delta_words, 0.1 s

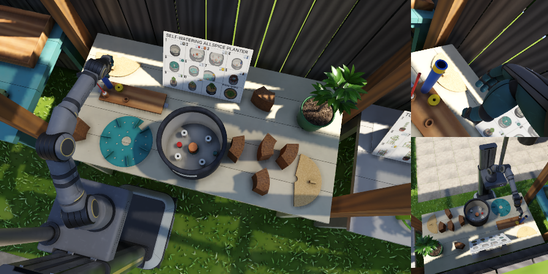R -417 1105 624, -6 100 -1, 3 1 100, 44, tips 13 11 105, 17 68 105, 3 67 105. Base. Camera 1395, 0 96 28, 100 0 0

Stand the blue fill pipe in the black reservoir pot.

R left 58 away 39 ccw 5 tipright 2 close 1t500500500i500500500m500500500 B500500500
